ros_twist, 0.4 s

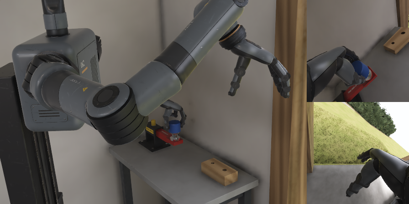R 584 -162 1413, 0 0 -100, 100 0 0, 96, tips 17 -13 122, 29 106 123, 6 107 125, -18 107 121. L 341 535 1031, 0 2 -100, -90 -43 -1, 46, tips 16 -14 124, 26 -75 125, 6 -76 125, -14 -43 56. Base. Camera 428 -1072 1713, -10 94 -33, 99 9 -7

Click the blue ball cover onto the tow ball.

right_twist: {linear: {x: 0.000, y: 0.000, z: 0.000}, angular: {x: 0.00, y: 0.00, z: 0.00}}
right_gripper: {position: 0.096}
right_thumb: {thumb_x: 0.000, thumb_y: 0.000, thumb_z: 0.000}
right_index: {index_x: 0.000, index_y: 0.000, index_z: 0.000}
right_middle: {middle_x: 0.000, middle_y: 0.000, middle_z: 0.000}
right_ring: {ring_x: 0.000, ring_y: 0.000, ring_z: 0.000}
left_twist: {linear: {x: 0.000, y: -0.002, z: -0.050}, angular: {x: 0.00, y: 0.00, z: 0.00}}
left_gripper: {position: 0.031}
left_thumb: {thumb_x: 0.000, thumb_y: 0.000, thumb_z: 0.000}
left_index: {index_x: 0.000, index_y: 0.000, index_z: 0.000}
left_middle: {middle_x: 0.000, middle_y: 0.000, middle_z: 0.000}
left_ring: {ring_x: 0.000, ring_y: 0.000, ring_z: 0.000}
cmd_vel: {linear: {x: 0.000, y: 0.000}, angular: {z: 0.000}}
